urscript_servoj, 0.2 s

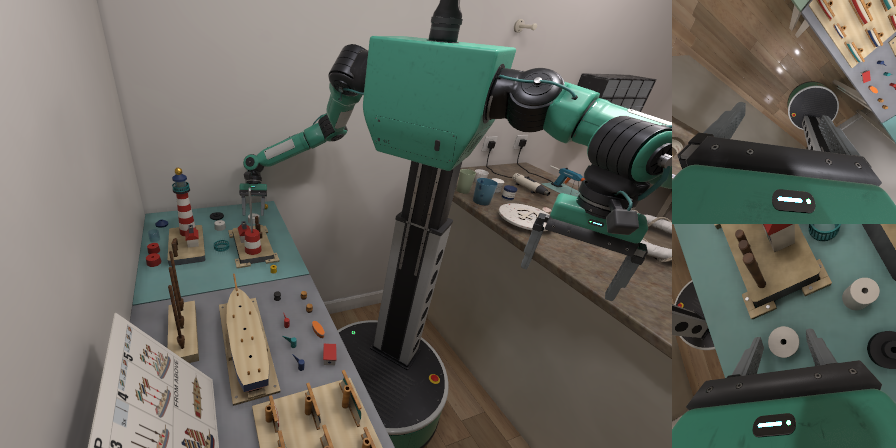R joints -45 30 41 74 92 -68 -108, 118 -648 39, 42 36 -83, 66 -75 1, 64. L joints 45 77 -37 122 87 -102 40, 443 420 451, 0 0 -100, 0 -100 0, 110. Torso joints 904. Base. Camera 1039 357 782, -73 -47 -50, -57 82 7
servoj([-0.7888, 0.5215, 0.7229, 1.2868, 1.6038, -1.1943, -1.8890]) # right
rq_move(107) # right
servoj([0.7848, 1.3516, -0.6489, 2.1275, 1.5186, -1.7775, 0.6966]) # left
rq_move(0) # left
set_torso([0.904])
set_base([0.000, 0.000, 0.0000])

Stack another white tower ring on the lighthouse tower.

servoj([-0.7616, 0.5159, 0.7013, 1.2530, 1.5888, -1.1761, -1.9095]) # right
rq_move(114) # right
set_base([0.000, 0.000, 0.0003])
